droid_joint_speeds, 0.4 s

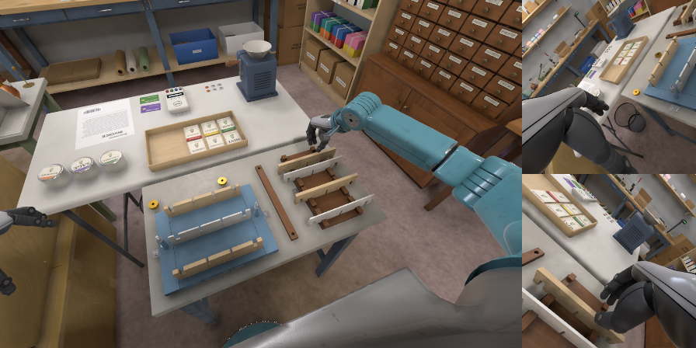R joints 38 52 -35 89 45 -57 23, 557 -383 110, -1 0 -100, 100 1 -1, 21, tips 15 29 124, 24 65 125, 7 65 125. L joints 12 34 12 132 47 -98 0, 413 313 218, 1 0 -100, -94 34 0, 96, tips 15 12 123, 21 -106 124, 4 -106 125. Torso joints 323. Base. Camera 133 -27 622, 58 -22 -79, -36 -93 0

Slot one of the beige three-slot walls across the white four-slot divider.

[-0.06, -0.15, -0.05, -0.35, -0.04, 0.29, -0.16, 0.78, 0.000, 0.000, 0.000, 0.000, 0.000, 0.000, 0.000, 0.000, 0.000, 0.00, 0.00, 0.00, 0.00, 0.00, 0.00, 0.00, 0.00, 0.000, 0.000, 0.000, 0.000, 0.000, 0.000, 0.000, 0.000, 0.000, 0.000, 0.000, 0.000, 0.000]
